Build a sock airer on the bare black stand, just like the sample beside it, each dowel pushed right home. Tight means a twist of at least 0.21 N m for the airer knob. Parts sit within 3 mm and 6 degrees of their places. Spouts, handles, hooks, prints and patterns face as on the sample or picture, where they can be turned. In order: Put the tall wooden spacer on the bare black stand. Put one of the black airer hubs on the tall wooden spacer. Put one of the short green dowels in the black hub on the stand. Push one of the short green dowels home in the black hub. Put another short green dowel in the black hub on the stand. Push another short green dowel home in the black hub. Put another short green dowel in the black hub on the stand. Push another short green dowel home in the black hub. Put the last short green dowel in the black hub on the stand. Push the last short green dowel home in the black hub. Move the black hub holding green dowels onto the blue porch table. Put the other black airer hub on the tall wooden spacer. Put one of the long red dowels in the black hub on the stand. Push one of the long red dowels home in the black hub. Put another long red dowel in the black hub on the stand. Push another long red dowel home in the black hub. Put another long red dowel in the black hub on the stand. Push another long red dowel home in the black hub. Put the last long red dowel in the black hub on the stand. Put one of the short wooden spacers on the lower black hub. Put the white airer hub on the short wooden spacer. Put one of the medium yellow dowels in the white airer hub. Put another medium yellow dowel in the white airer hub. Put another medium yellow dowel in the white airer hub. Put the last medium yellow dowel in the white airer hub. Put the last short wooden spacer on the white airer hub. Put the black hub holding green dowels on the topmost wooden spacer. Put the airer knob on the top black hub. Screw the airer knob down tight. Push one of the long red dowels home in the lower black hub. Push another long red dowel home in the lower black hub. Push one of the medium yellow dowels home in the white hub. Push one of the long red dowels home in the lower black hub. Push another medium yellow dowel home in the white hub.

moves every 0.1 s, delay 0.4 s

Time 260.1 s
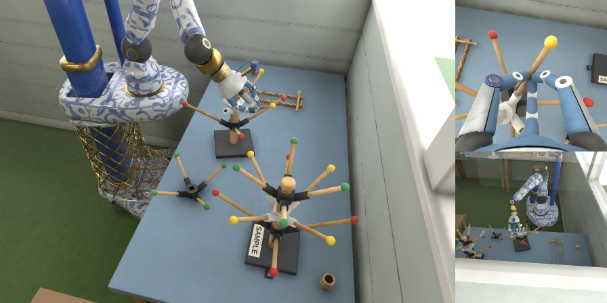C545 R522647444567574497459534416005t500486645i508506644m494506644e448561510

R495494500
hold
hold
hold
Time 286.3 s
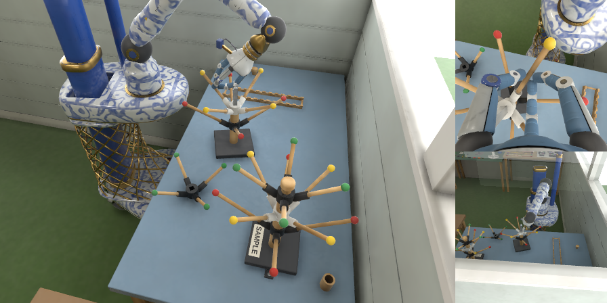C545 R493645473435576503540530587012t500481646i508507645m491507644e468573512

R501500500m498500501
R503497500
R505492500
R504484501500500497500
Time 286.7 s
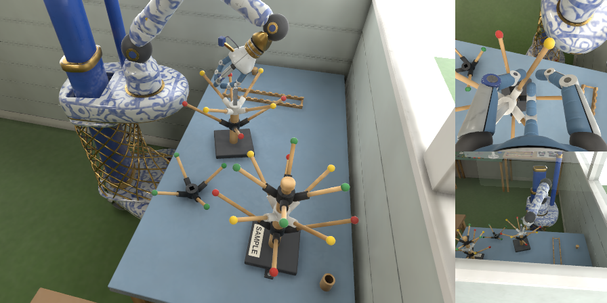C545 R494643473435576503540530587019t500482646i515509646m486509646e468573512

R502477501500500494500
R498470502500500490500e479483506
R495466503500500487500
R491465504499501486500
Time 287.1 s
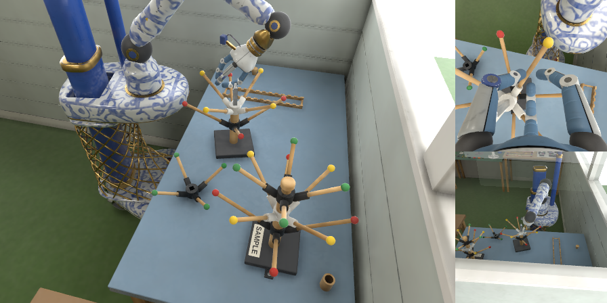C545 R495641473435576503540530587020t500482646i515509646m484509647e468573512

R489467504499501487500
R490473504500500489500
R493479503500500491500
R495486501500500493500
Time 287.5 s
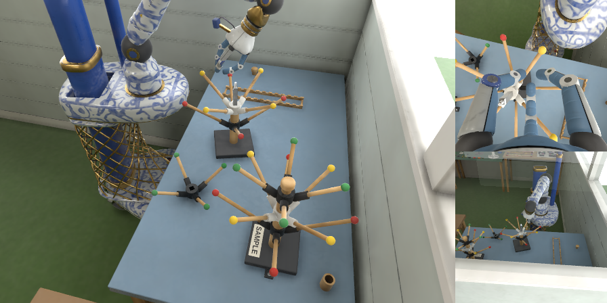C545 R495628474449586503544524587020t500482646i515509646m484509647e459566514

R497491501500500496500
hold
hold
hold
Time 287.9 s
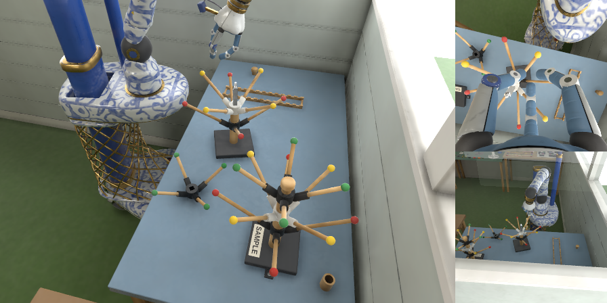C545 R491617476463593502548517586020t500482646i515509646m484509647e445559515

hold
hold
B500497500
B499492500
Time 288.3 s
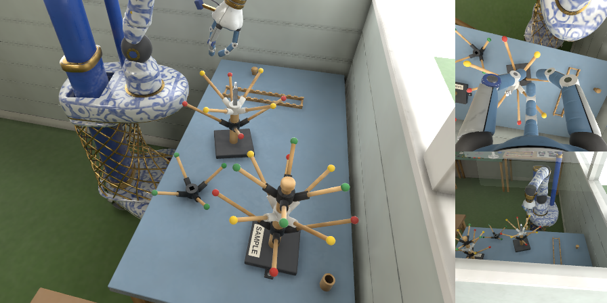C545 R491616476466594502548516586020t500482646i515509646m484509647e442558516

B498486500
B497480500
B497475500
B496470500
B495465500
B494461500
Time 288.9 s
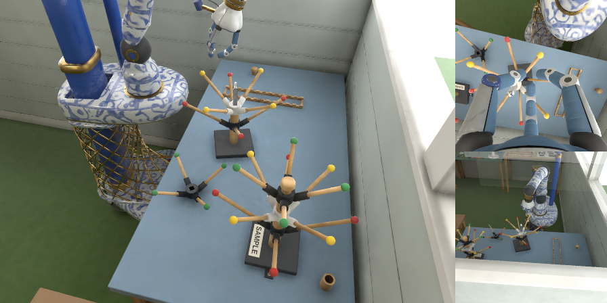C545 R490616473465594502548516586020t500482646i515509646m484509647e442558512

B494456500
B494453500
B494450501
B493448501
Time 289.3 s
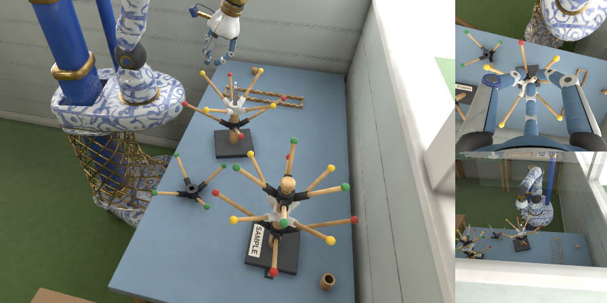C545 R488616461465594502548516586020t500482646i515509646m484509647e439558500

B492445500
B492444500
B492443500
B492443500
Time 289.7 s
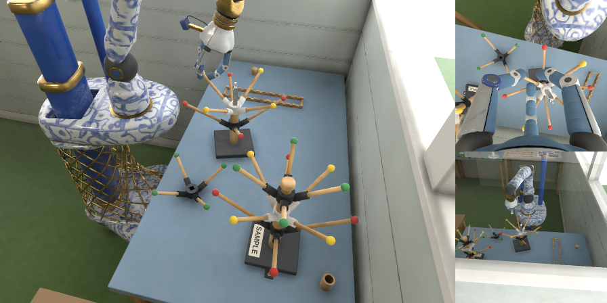C545 R484616441465594502548516586020t500482646i515509646m484509647e435558480

B493444500
B493444500
B493447500
B493450500
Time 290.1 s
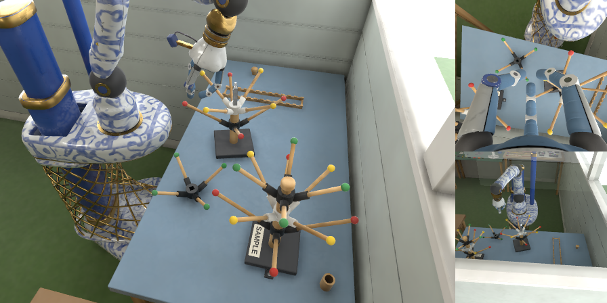C545 R479616420465594502548516586020t500482646i515509646m484509647e430558456

B493452501
B494455501
B495460500
B495463500
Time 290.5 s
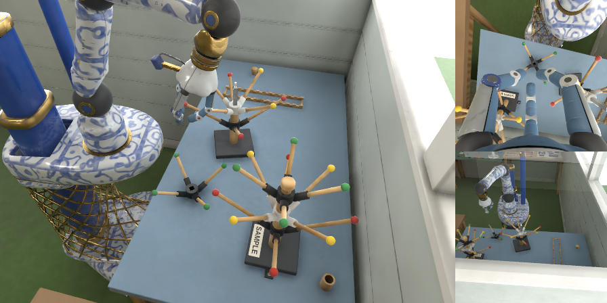C545 R474616393465594502548516586020t500482646i515509646m484509647e425558433

B495468500
B496473500
B497479500
B498484500
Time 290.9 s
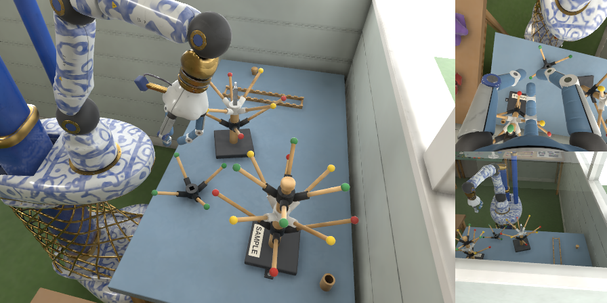C545 R470616374465594502548516586020t500482646i515509646m484509647e421558414

B499490500
hold
hold
hold
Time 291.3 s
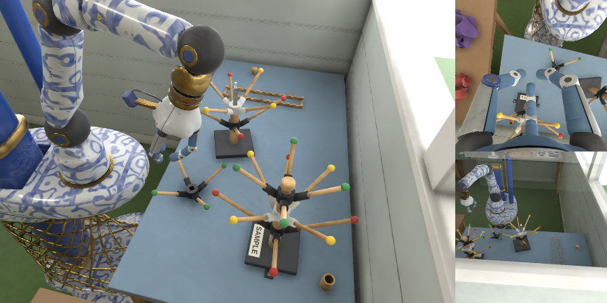C545 R467616362465594502548516586020t500482646i515509646m484509647e419558402

hold
hold
hold
R502501497499502499500
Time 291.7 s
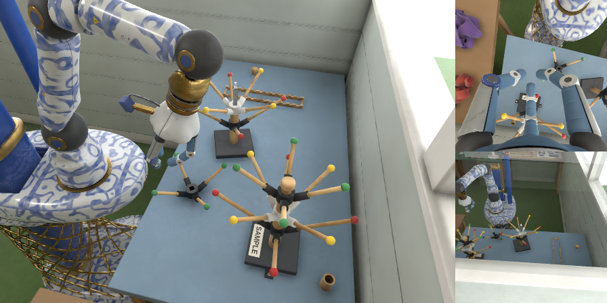C545 R467616360465594502548516586020t500482646i515509646m484509647e418558399

R504502494499505498500
R508504489498509495500
R512506484496513493500
R516509477495518491500
R519512471495523488500
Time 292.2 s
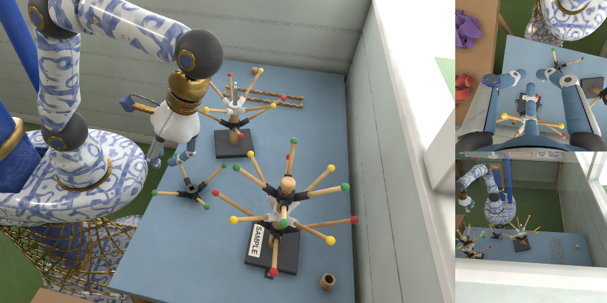C545 R467616360466594502549516586020t500482646i515509646m484509647e419558399

R523514467496527486500
R524515466497529485500
R526516464498529485500
R527516463500530485500
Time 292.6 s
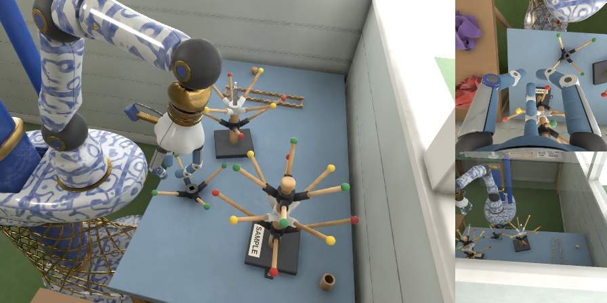C545 R471618354473596503562515577020t500482646i515509646m484509647e422560397

R528517463501530485500
R529518463503530484500
R528519464505529484500
R528521465506528484500
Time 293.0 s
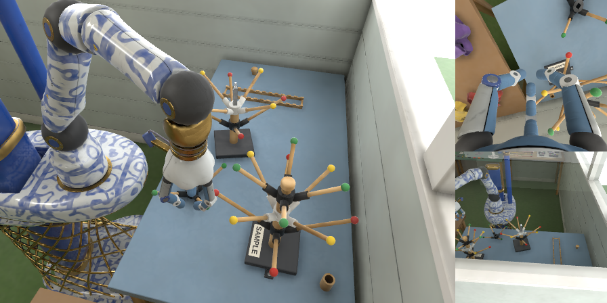C545 R484625338497600505592501540020t500482646i516509646m484509647e427563392

R528524466508527484500
R528527467510527483500
R527528469512526484500
R528527471514526484500
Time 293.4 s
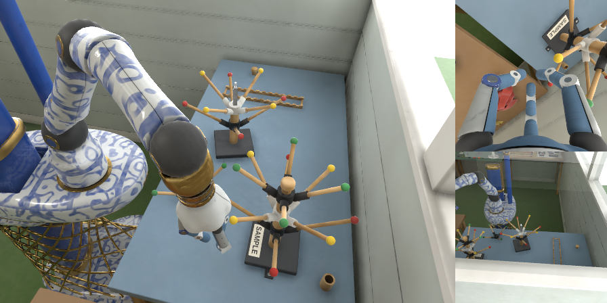C545 R497633323521598507598479497020t500482646i516509646m484509647e434569383

R532525473515525485500
R535524473517526486500e513530475
R538522475519526486500e514534475
R541521478521525487500
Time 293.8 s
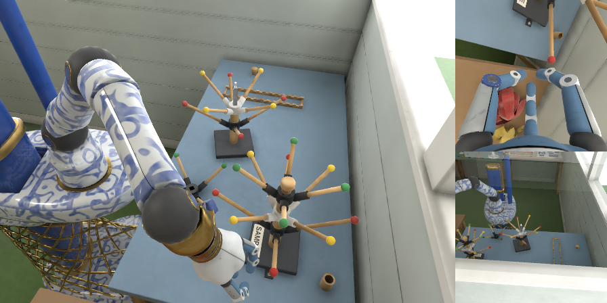C545 R509644309544589508582463456020t500482646i516509646m484509647e439577372

R543522484522523488500
R543524491522519489500
R539527503520512490500
R534532513517506491500
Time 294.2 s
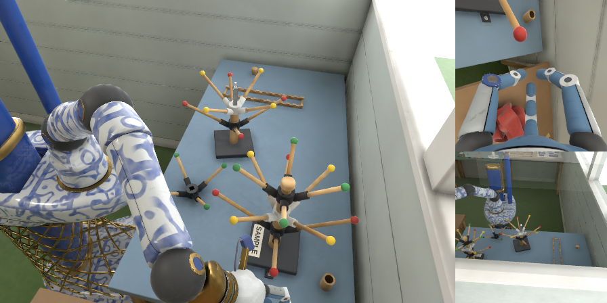C545 R525653297564576509551466421020t500482646i516509646m484509647e445590361

R529537525513499493500
R524540535509494494500
R518540539505491494500
R513537538503490495500
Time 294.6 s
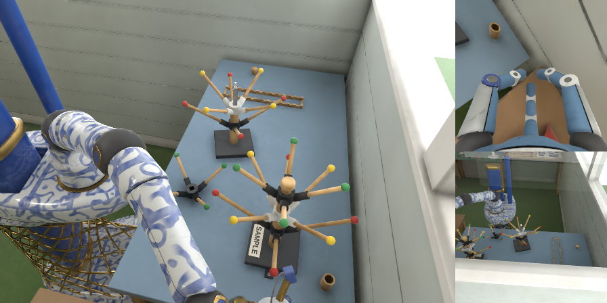C545 R542663293577563512524490403020t500482646i516509646m484509647e449608351

R509530533502491496500
R507523527501493496500
R505516518500495497500
R503510510499497499500
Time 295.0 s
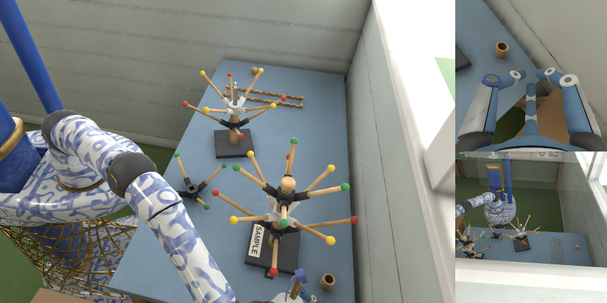C545 R553679307581553526529502404020t500482646i516509646m484509647e453620350

R501504505
hold
hold
hold
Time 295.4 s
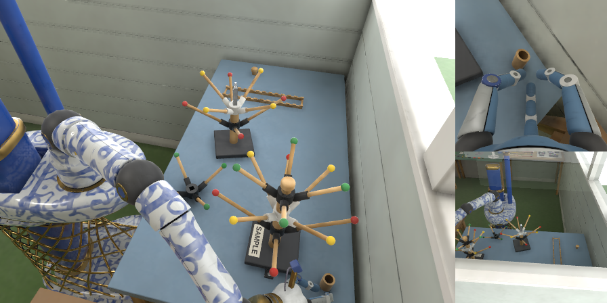C545 R556690318580549535539501408020t500482646i516509646m484509647e455626350

Rt500493499i496497500m504498500
Rt500492500
Rt500491501i496497500m505498500
Rt500489502i497498500
Rt500489501m502499500
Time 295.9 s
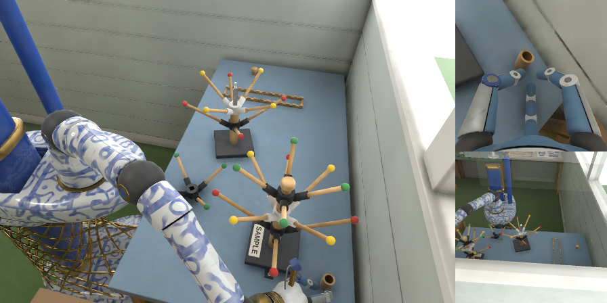C545 R556691320580549535540500408020t500482646i516509646m484509647e455626351

Rt500490500
Rt500490500
Rt500490500
Rt500490499
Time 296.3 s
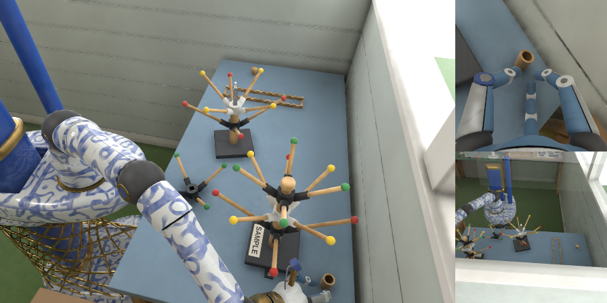C545 R556691320580549535540500408021t500471647i511506647m489507647e455626351

Rt500492499
hold
hold
R503500502500501500500
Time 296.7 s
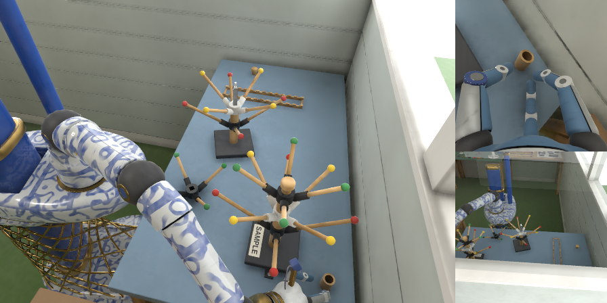C545 R556691320580549535540500408027t500459648i510506647m489506647e455626351

R506501504500502499500
R510502506500503499500
R513503507501504500500
R513503507501504500500
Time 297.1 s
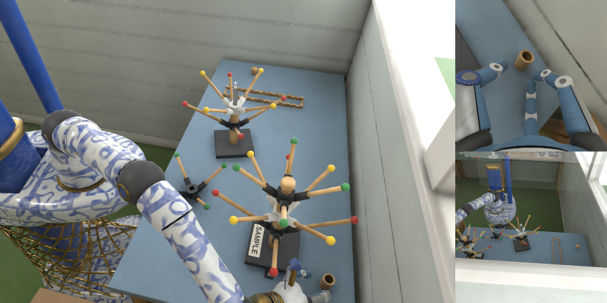C545 R556691320580549535540500408034t500449647i510506647m490506647e455626351

R511502506500504500500e508500509
R509502504499503500500
R508501504500502500500
R504501501
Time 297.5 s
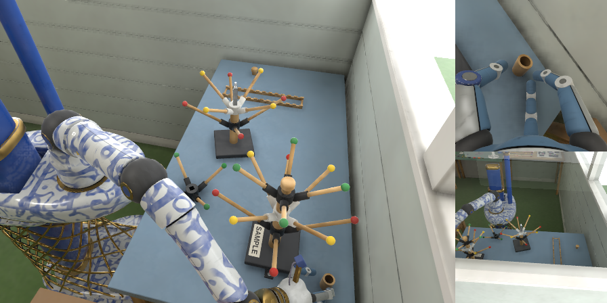C545 R560692322581548532536501407034t500449647i510506647m490506647e457627353

hold
hold
hold
Rt500511501i497498500m504498500
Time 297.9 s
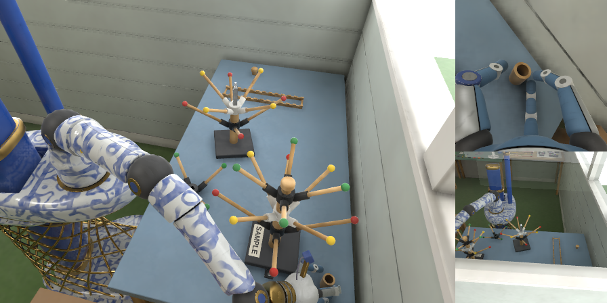C545 R565693324583548529533501405034t500449647i510506647m490506647e459627356

Rt500506503
Rt500506503
Rt500508502
Rt500511500i499500500
Rt500512499
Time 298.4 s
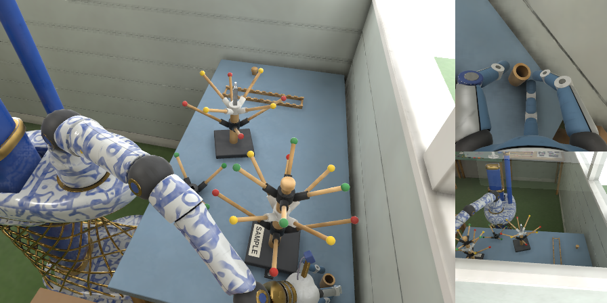C545 R565693324583548529532501405031t500452647i510505647m490506647e459628356

Rt500513498
Rt500515497i498497499m500498499
Rt500516496i497494497m500495498
Rt500517495i496490496m500492497
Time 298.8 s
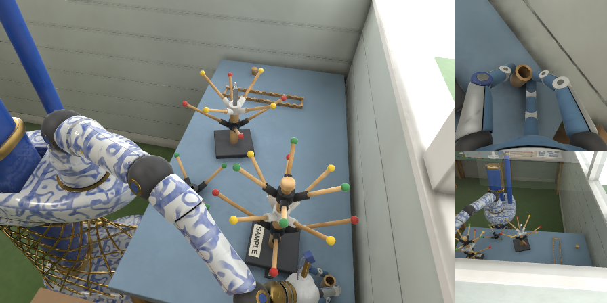C545 R565693324583548529532501405021t500462650i508505647m493505647e459628356

Rt500517494i495489495m501491496
Ri495488495m503490496
R500499500
R498497498500499500500
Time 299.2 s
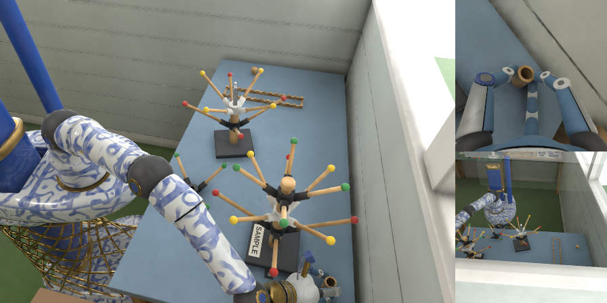C545 R565693324583548529532501405020t500468650i507508647m492507647e459628356

R494494495
R488491486500499500500
R482486477500500501500
R481479468501503501500
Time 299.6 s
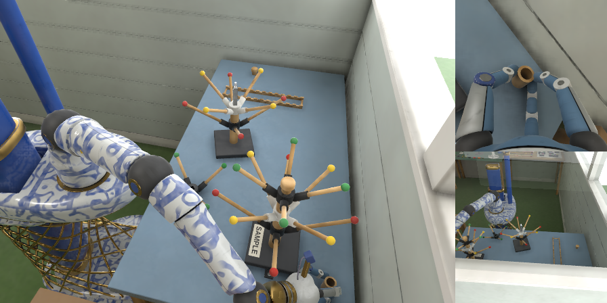C545 R565693324583548529532501405019t500468649i507507647m492507647e459627356

R483472463501507501500
R479469459500507502500
R474468459498505502500
R469471468497502501500
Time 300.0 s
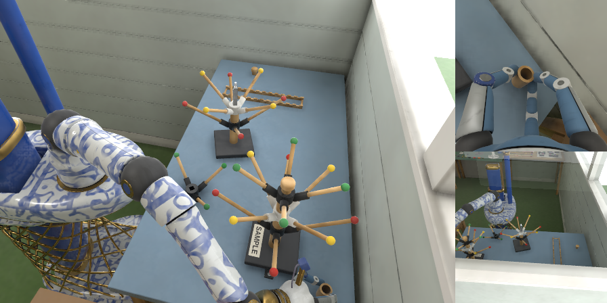C545 R559688316582549529533501405019t500468649i507507647m492507647e457625353

R465475480497499501500
R459479493497497501500
R454481504497495501500e484459507
R449479515498494502500e483454513
